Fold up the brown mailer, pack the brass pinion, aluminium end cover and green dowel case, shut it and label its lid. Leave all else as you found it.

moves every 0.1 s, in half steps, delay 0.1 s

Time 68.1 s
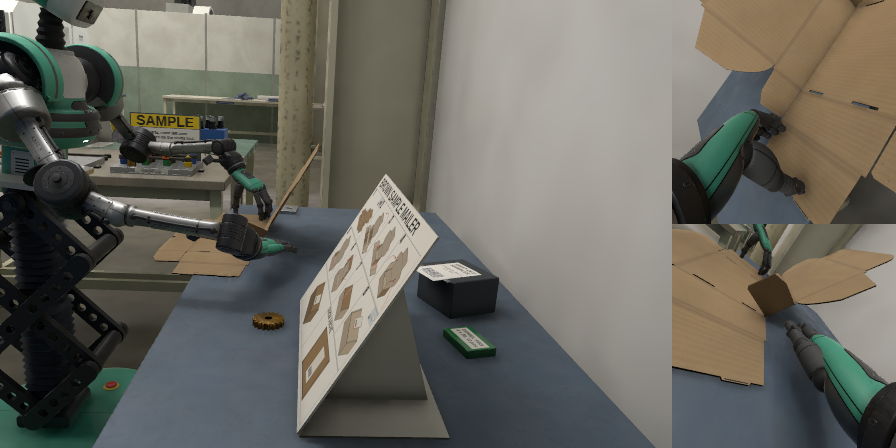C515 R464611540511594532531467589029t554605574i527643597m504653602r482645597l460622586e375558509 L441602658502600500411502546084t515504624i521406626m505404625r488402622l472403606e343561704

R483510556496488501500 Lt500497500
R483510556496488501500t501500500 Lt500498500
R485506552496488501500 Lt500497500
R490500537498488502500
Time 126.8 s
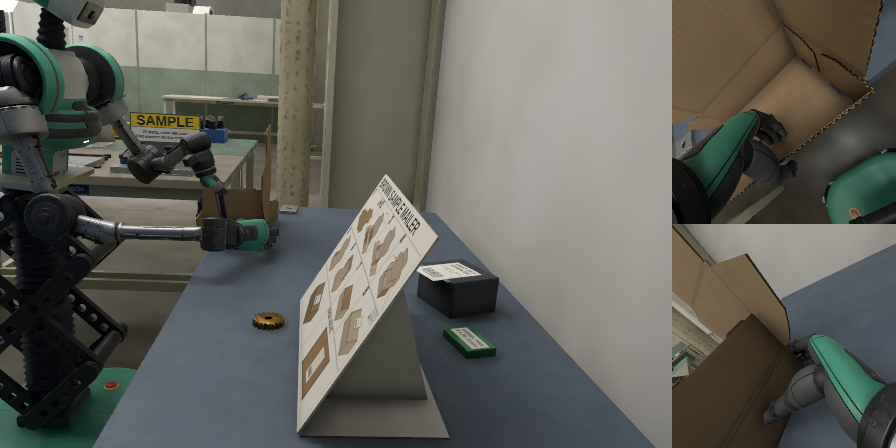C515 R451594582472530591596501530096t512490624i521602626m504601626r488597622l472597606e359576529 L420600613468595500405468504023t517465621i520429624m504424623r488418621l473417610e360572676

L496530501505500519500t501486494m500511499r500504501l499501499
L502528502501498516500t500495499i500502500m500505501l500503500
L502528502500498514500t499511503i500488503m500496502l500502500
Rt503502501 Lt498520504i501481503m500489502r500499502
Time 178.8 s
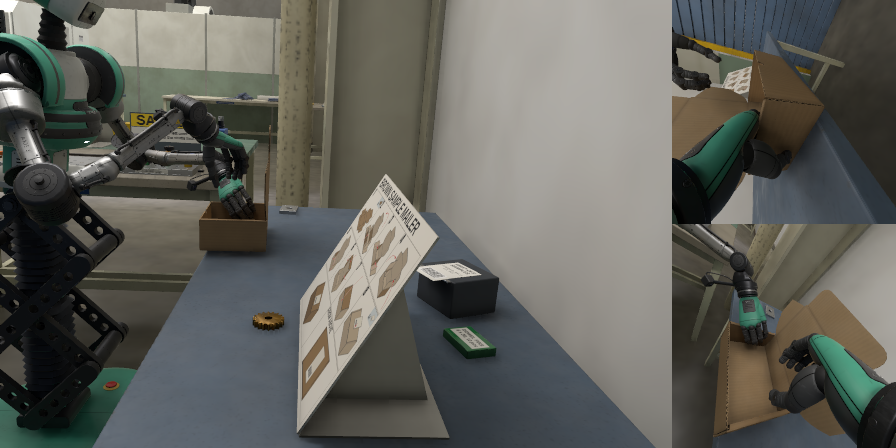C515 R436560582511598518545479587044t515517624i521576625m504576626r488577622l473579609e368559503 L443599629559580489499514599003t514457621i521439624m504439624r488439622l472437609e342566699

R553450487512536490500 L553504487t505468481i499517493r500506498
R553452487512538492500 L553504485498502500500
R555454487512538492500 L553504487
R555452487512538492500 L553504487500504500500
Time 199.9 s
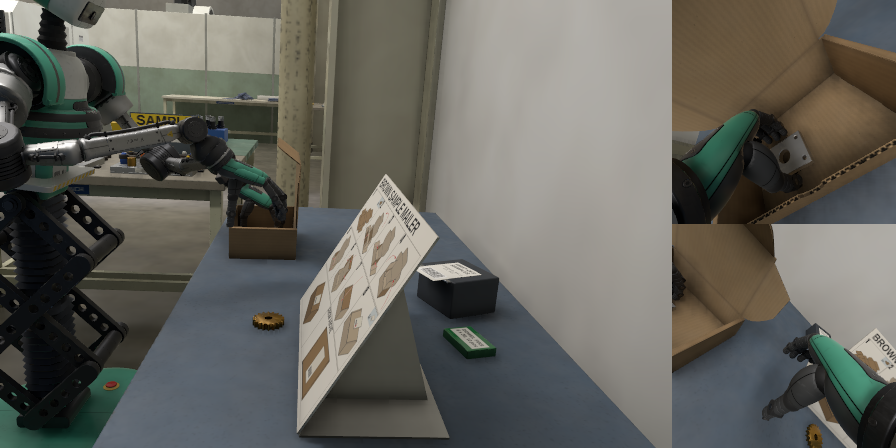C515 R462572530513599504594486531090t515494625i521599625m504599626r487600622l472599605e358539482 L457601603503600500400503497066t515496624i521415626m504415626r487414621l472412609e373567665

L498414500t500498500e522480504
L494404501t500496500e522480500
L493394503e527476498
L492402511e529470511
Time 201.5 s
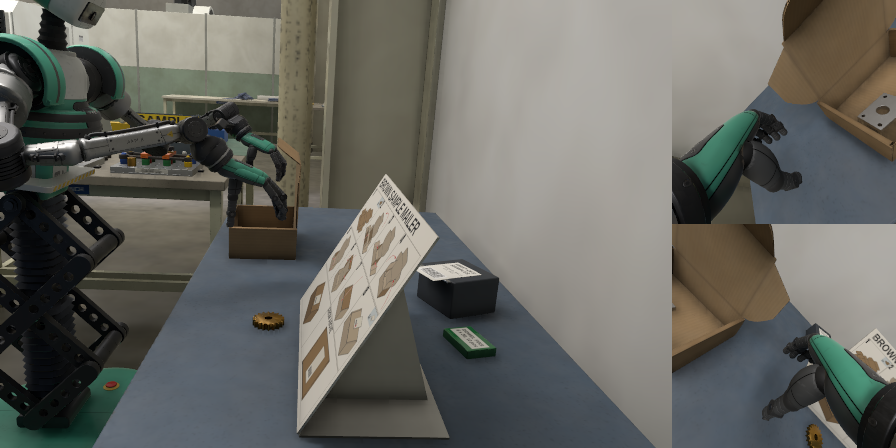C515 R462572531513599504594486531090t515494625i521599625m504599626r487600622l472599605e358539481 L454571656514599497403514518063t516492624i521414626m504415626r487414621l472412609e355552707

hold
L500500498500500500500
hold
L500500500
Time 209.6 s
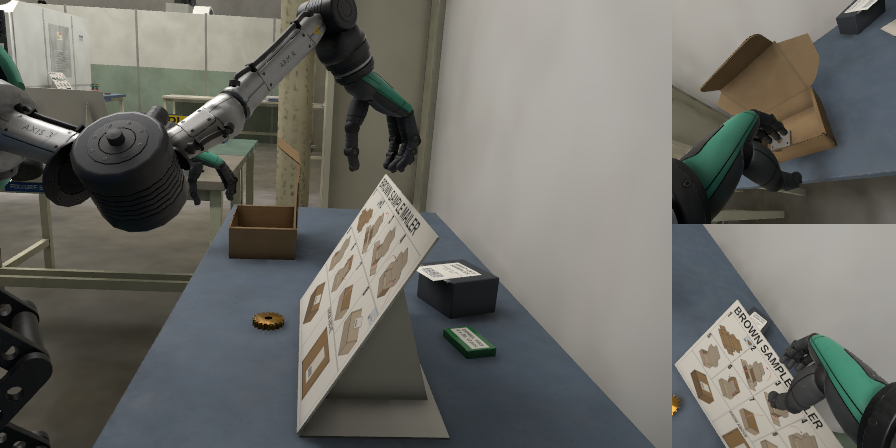C515 R517529455495600502590503543045t515516625i521576625m504576626r487577622l472577609e449525388 L431571574513599504406514468063t516492624i521414626m504415626r487414621l472412609e320552568

R564492488492538515500t500502500i500499500m500499500
R564492486492538513500t500511498i500496499m500496499
R560496486492536513500t499496500i500505500m500502500
R538514487494530511500
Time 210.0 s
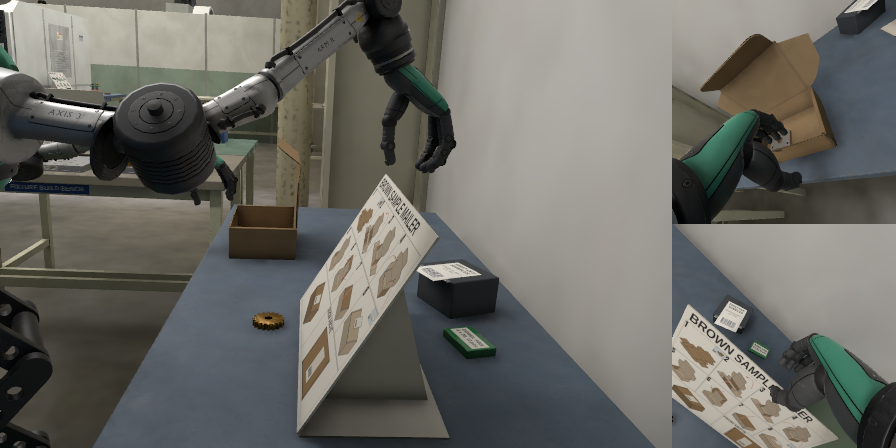C515 R529527453484599499597516519033t515524624i521571625m504573625r487575622l472577609e454518402 L431571574513599504406514468063t516492624i521414626m504415626r487414621l472412609e320552568

R515534492495522507500t500495501
R503532492498514502500
R501514496
hold
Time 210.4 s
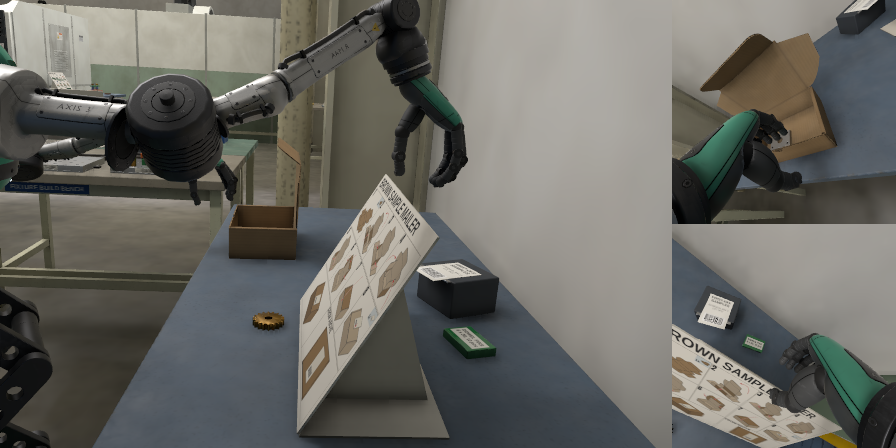C515 R532532451479598499598521505040t515519624i521574625m504574625r487575622l472577609e455516408 L431571574513599504406514468063t516492624i521414626m504415626r487414621l472412609e320552568

hold
hold
R492514499
R486528498
R480536497
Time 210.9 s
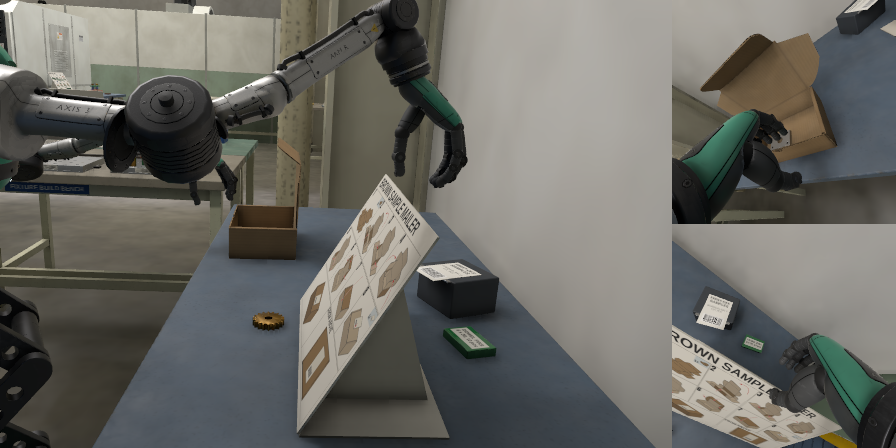C515 R531533451480598499598520505040t515519624i521574625m504574625r487575622l472577609e454518406 L431571574513599504406514468063t516492624i521414626m504415626r487414621l472412609e320552568

R480534499
R480536501
R482534500
R488522498
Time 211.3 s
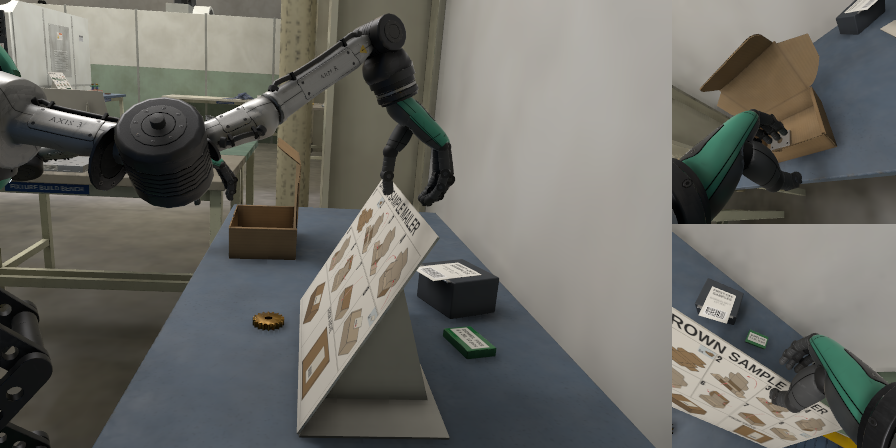C515 R528540451480598499598520505040t515519624i521574625m504574625r487575622l472577609e453522402 L431571574513599504406514468063t516492624i521414626m504415626r487414621l472412609e320552568

hold
hold
Rt500503500i500498500m500498500r500497500l500498500
Rt500505500i500496500m500495500r500495500l500495500
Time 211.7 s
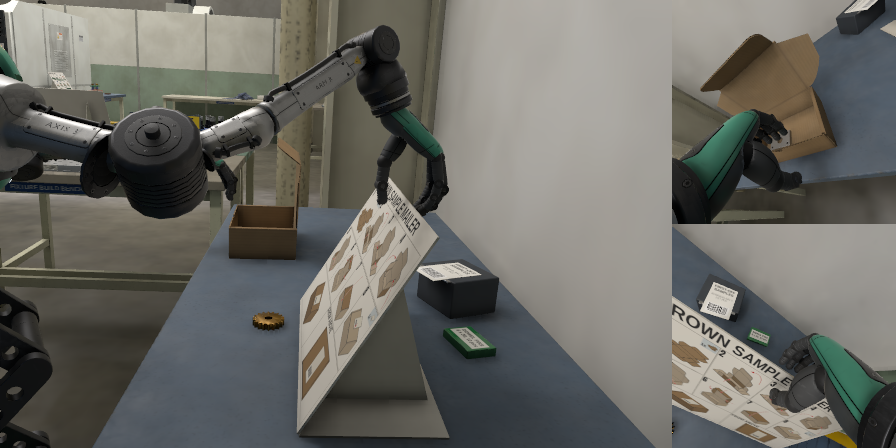C515 R526543451480598500598520505040t515519624i521574625m504574625r487575622l472577609e452524400 L431571574513599504406514468063t516492624i521414626m504415626r487414621l472412609e320552568

Rt500505500r500495500
Rt500505500i500496500m500495500r500495500l500495500
Rt500504500i500496500m500495500r500495500l500495500
Rt500504500i500496500m500495500r500495500l500495500
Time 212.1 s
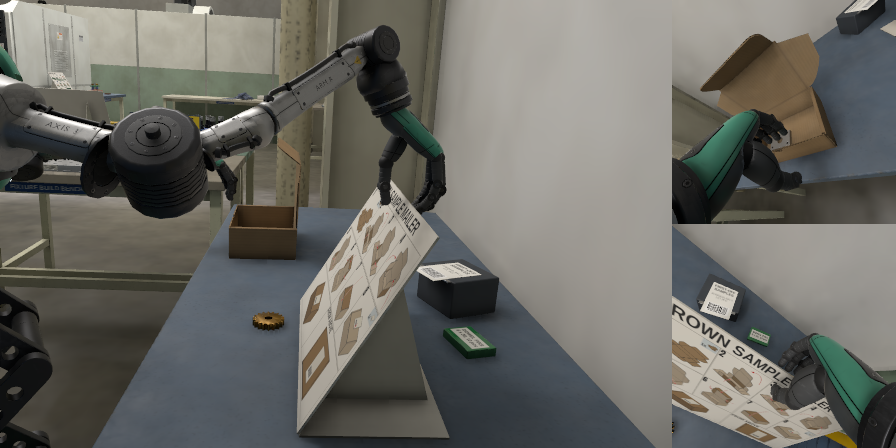C515 R526543451479598499598521505029t515525624i521569625m504569625r487569622l472571609e452524400 L431571574513599504406514468063t516492624i521414626m504415626r487414621l472412609e320552568

Rt500504500i500496500m500495500r500495500l500495500
Rt500504500i500496500m500495500r500495500l500495500
Rt500504500i500496500m500495500r500495500l500494500
Rt500504500i500496500m500495500r500495500l500494500
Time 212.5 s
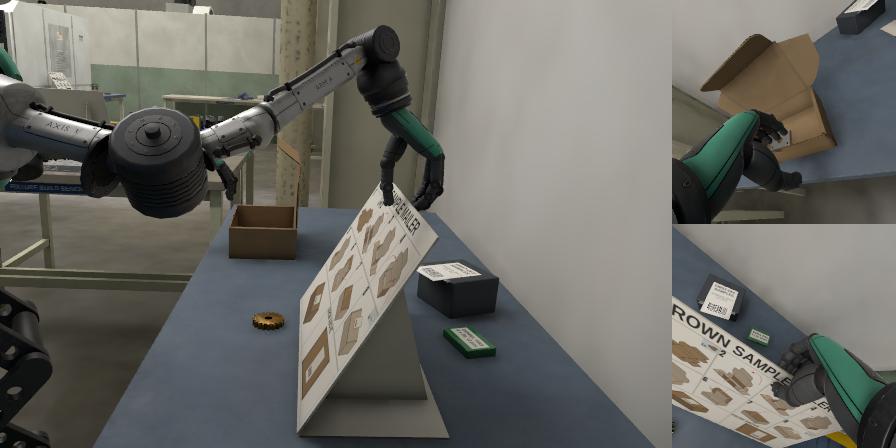C515 R526543451480598499598520505017t515530624i521564625m504561625r487562622l472564609e452524400 L431571574513599504406514468063t516492624i521414626m504415626r487414621l472412609e320552568

Rt500504500i500496500m500495500r500495500l500494500
Rt499504500i500496500m500495500r500495500l500494500
Rt499505500i500496500m500495500r500494500l500494500
Rt500505500i500496500m500495500r500500499l501495500
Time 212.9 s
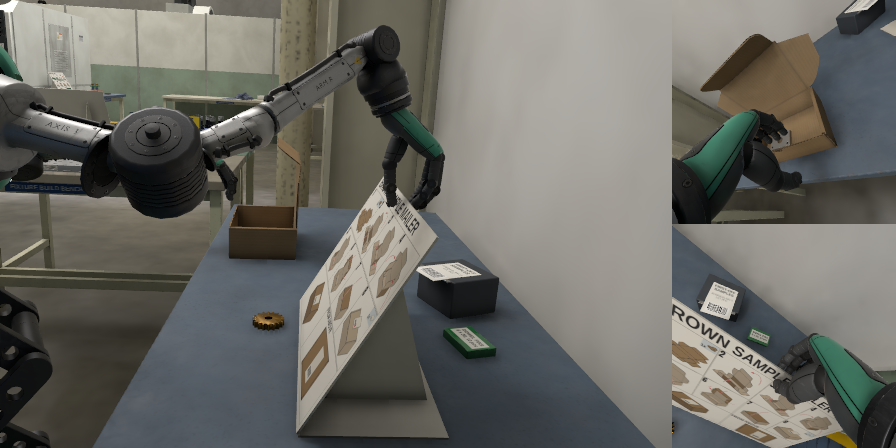C515 R527543451480598499598520505009t515534624i521560625m504556625r487557622l472557609e452524400 L431571574513599504406514468063t516492624i521414626m504415626r487414621l472412609e320552568

Rt500505500i500496500m500495500
Rt500505500i500496500m500498500r500502500
Rt500500499i500495500m500500499
Rt500500499i500495500r500501500
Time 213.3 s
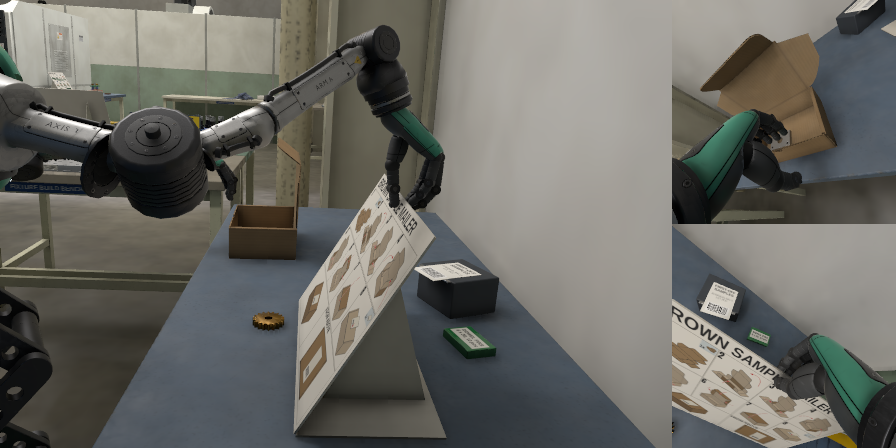C515 R526542451480598499598520505001t515538625i521555626m504554626r487557622l473553609e452524400 L431571574513599504406514468063t516492624i521414626m504415626r487414621l472412609e320552568

Rt500505499i500499500m500497499r500499500l500497500
Rt501511498i500498499m500495499
Ri500499498m500496499
Rt501510497i500497498r500499500
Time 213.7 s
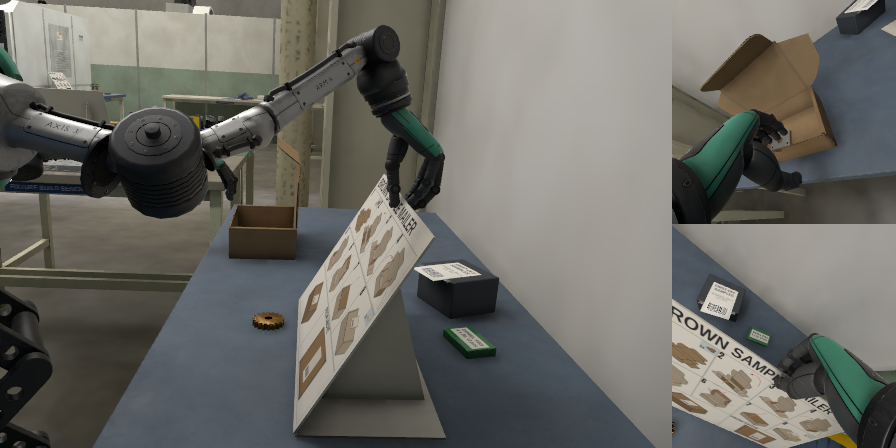C515 R526542451479598499598521505000t515539625i521554626m504553626r487557622l473552610e452524400 L431571574513599504406514468063t516492624i521414626m504415626r487414621l472412609e320552568

Rm500496498
R500500500r500499500l500498499
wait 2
R499500478e497496479
R500500454
R502500438
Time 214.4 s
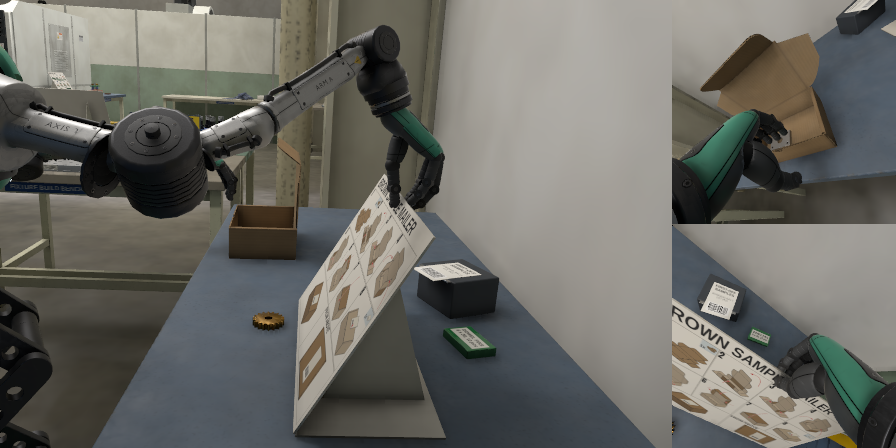C515 R526542449479598499598521505000t515539625i521554625m503553626r487556622l472551609e452524397 L431571575513599504406514468063t516492624i521414626m504415626r487414621l472412609e320552568

R502500438500500500500
R502500440
R500500439
R500500439
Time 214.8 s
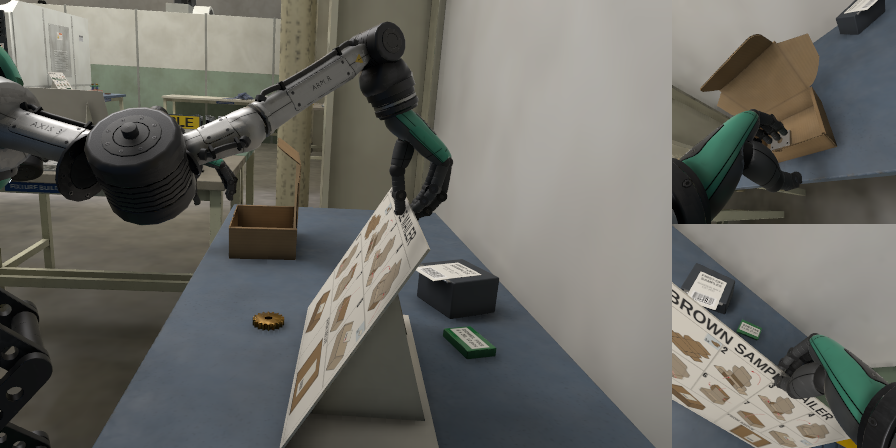C515 R527542437480598499598520505000t515540625i521555625m503553626r487556622l473550609e449524389 L431571574513599504406514468063t516492624i521414626m504415626r487414621l472412609e320552568

R500500439
R502500440
R502500440
R502500440
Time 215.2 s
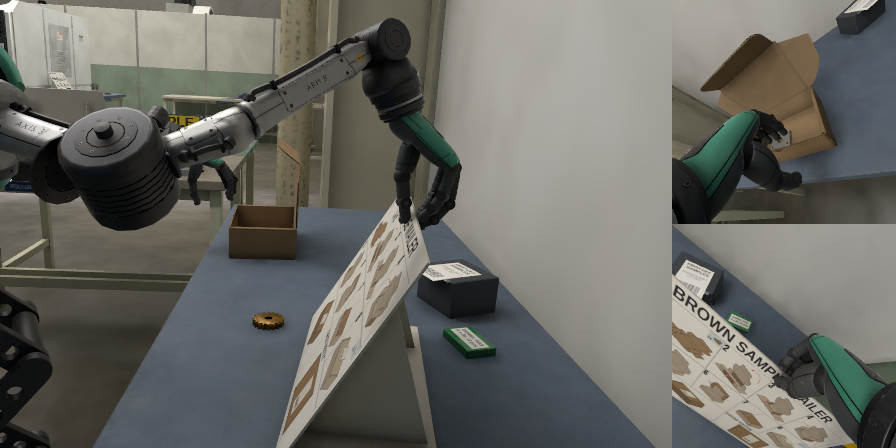C515 R527542426480598499598520505000t515540625i521555625m503553626r487556622l473550609e447524384 L431571574513599504406514468063t516492624i521414626m504415626r487414621l472412609e320552568

R500500439
R500500439
R502500440t499508498m501496498r500499500
R502500440
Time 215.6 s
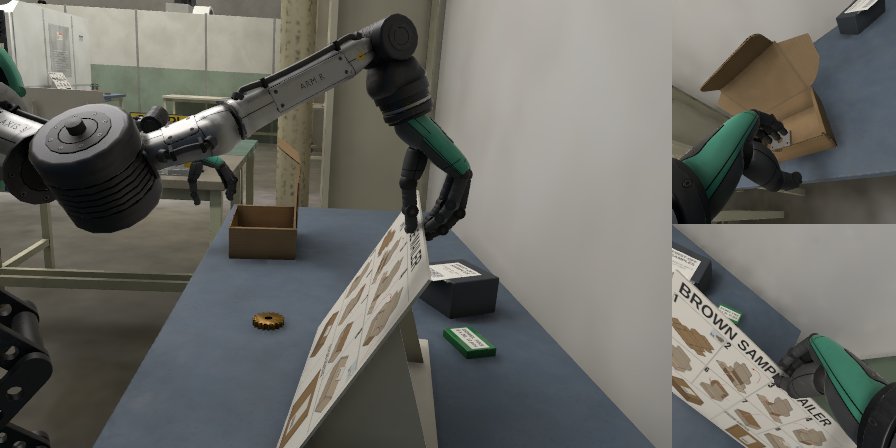C515 R528542414480598499598520505000t516540625i521555625m503553626r487556622l473550609e444523378 L431571574513599504406514468063t516492624i521414626m504415626r487414621l472412609e320552568

R501500444
R501500464
R500500486
hold
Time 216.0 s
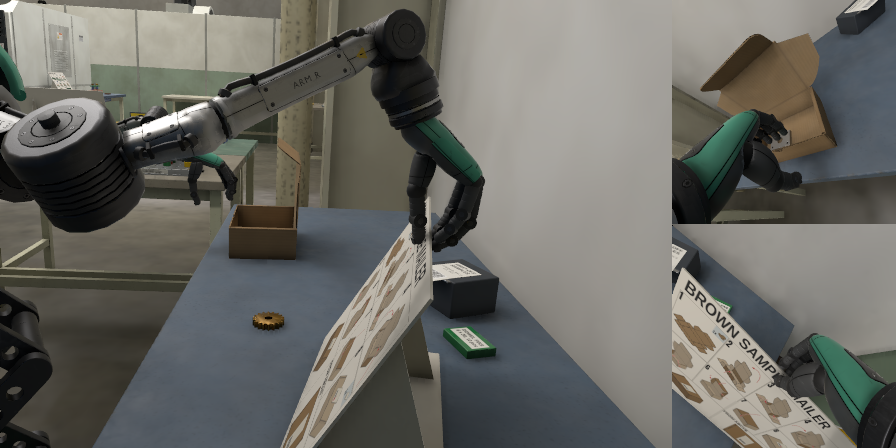C515 R528542404480598499598521505000t516540625i521556625m504553626r487555622l473550609e441521373 L431571574513599504406514468063t516492624i521414626m504415626r487414621l472412609e320552568

R500500500
hold
Rt499504499i500497499m500498499
Rt499500500i500499500m500499500
Rt500499500i500501500m500501500r500501500l500501500
Rt500498500i500502500m500502500r500502500l500502500
Rt500498500i500503500m500503500r500503500l500503500
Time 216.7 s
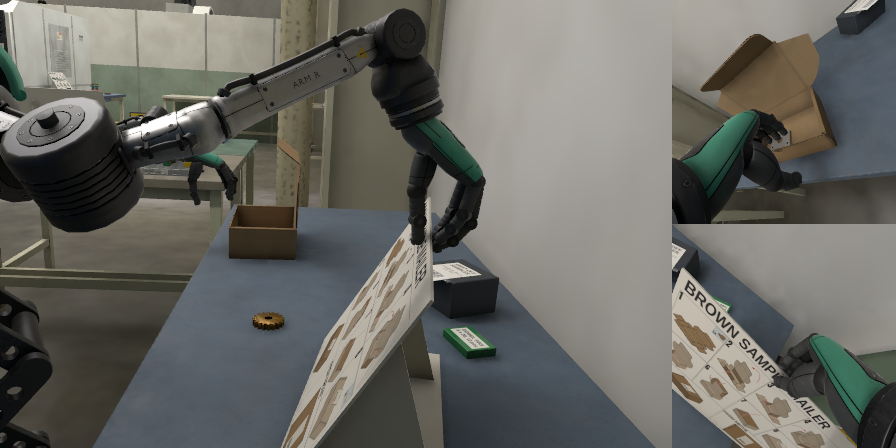C515 R528542404480598499598521505002t516538625i521557626m504554626r487555622l473551609e441521373 L431571574513599504406514468063t516492624i521414626m504415626r487414621l472412609e320552568

Rt500497500i500503500m500503500r500504500l500504500
Rt500492500i500508500m500509500r500508500l499511500
Rt499491499i500508500m500510499r500509500l499512500
Ri500505500r500506500
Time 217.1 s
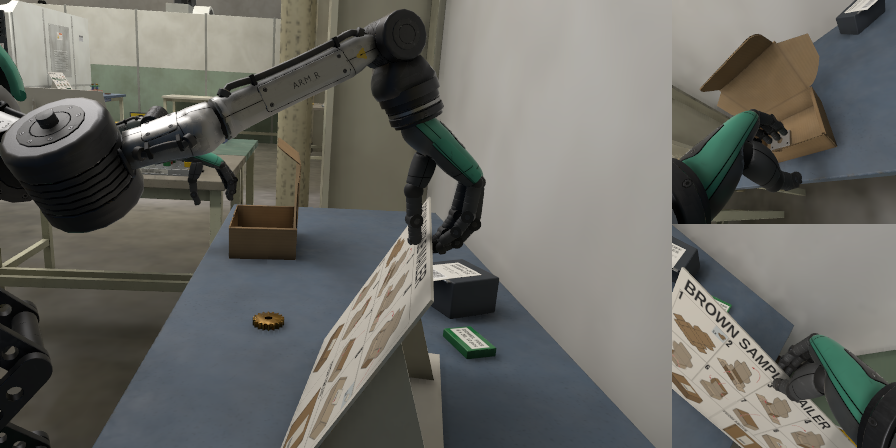C515 R528542404480598499598520505016t516532625i521564626m504562626r487563622l472561609e441521373 L431571574513599504406514468063t516492624i521414626m504415626r487414621l472412609e320552568

Rl500507500
Rm500501500
hold
R506484497500508500500t500495500i500504500m500504500r500505500l500506500
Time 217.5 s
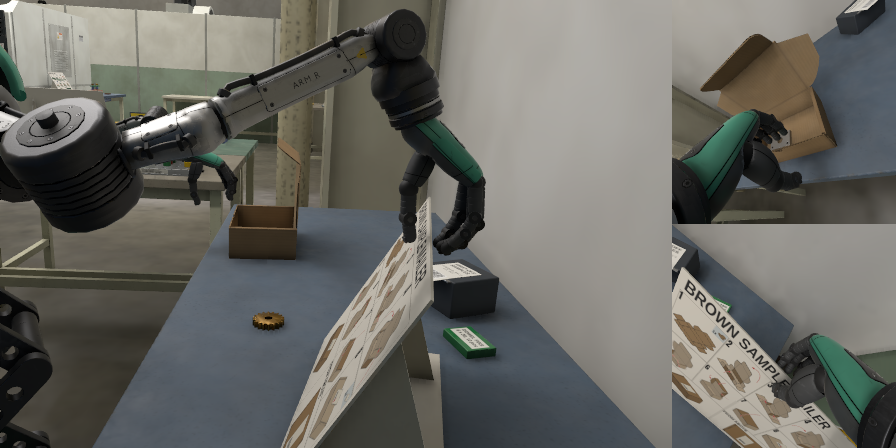C515 R528542404480598499598520505023t515528624i521566626m504566625r487566622l472567609e441521373 L431571574513599504406514468063t516492624i521414626m504415626r487414621l472412609e320552568

R521456495500520500500t500490500i500510500m500510500r500511500l500511500
R525434495500528500500t500485500i500515500m500515500r500512500l501512500
R514430498500530500500t500485500i500514500m500515500r500513500l501512500
R485438504500522500500r500510500l501507500
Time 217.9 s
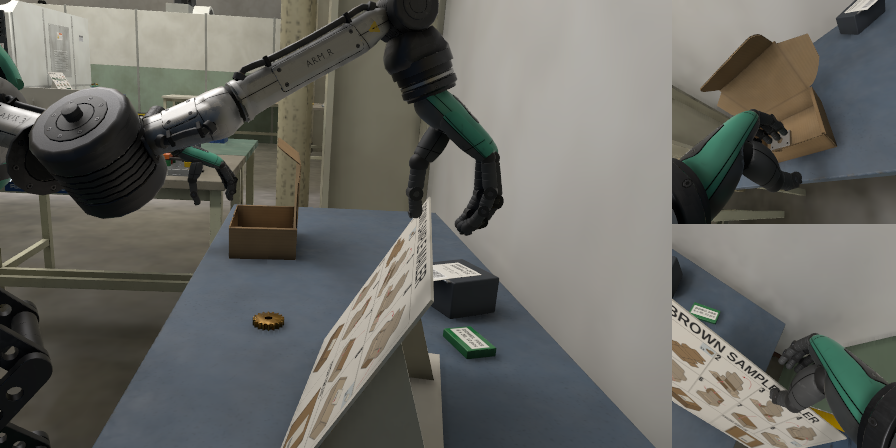C515 R532534403479598502597521492046t515517624i521578626m504578625r487577622l473579609e445519379 L431571574513599504406514468063t516492624i521414626m504415626r487414621l472412609e320552568

R446448509500512500500e487488474
R436462508l499503500
R457482504l499503500
hold
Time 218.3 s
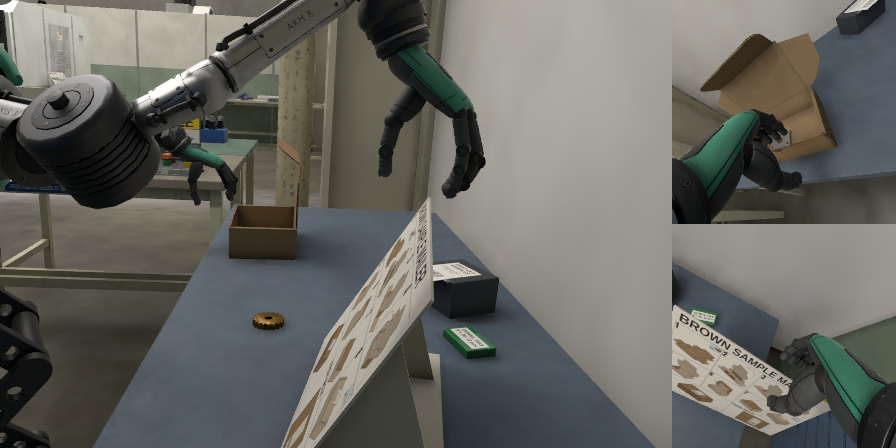C515 R523524404480598504597520484060t515509624i521584626m504584625r487585622l473586609e443516375 L431571574513599504406514468063t516492624i521414626m504415626r487414621l472412609e320552568

hold
hold
R500498500
hold
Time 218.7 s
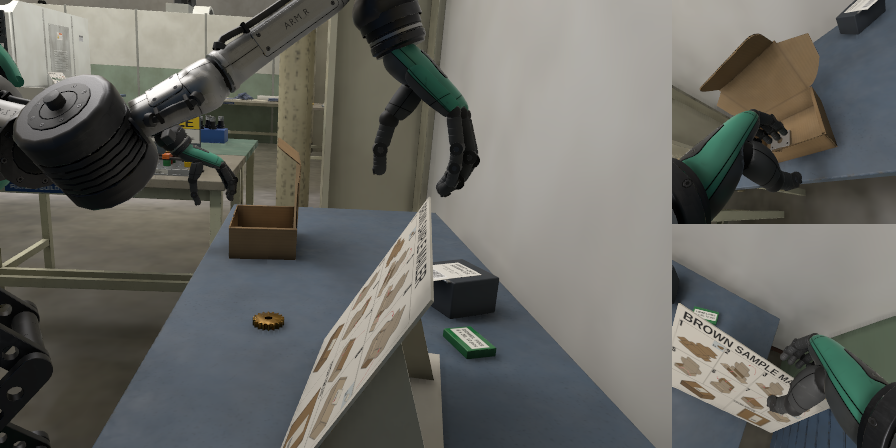C515 R523524405480598504597521484060t515509624i521584626m504584625r487585622l472587609e443516375 L431571574513599504406514468063t516492624i521414626m504415626r487414621l472412609e320552568

R490510515500494500500t500495500i500506500m500505500r500505500l501502500
R472536543501484496500t500490500i500511500m500510500r500511500l501506499
R459556565501474494500
R452562572501472494500m500506500l499506498
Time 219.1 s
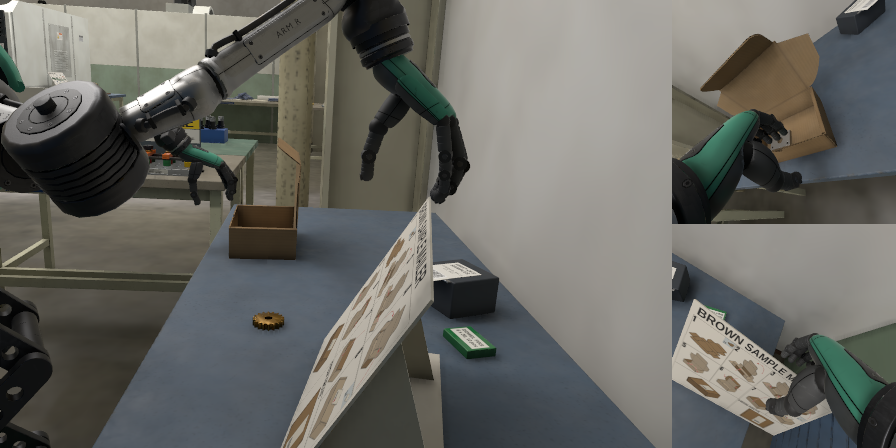C515 R519529410481598502598519491074t515503624i521592626m504591625r487592622l473591608e442518374 L431571574513599504406514468063t516492624i521414626m504415626r487414621l472412609e320552568

R452560574503472494500
R450560576503472494500
R452560576503470494500
R452562574502470496500
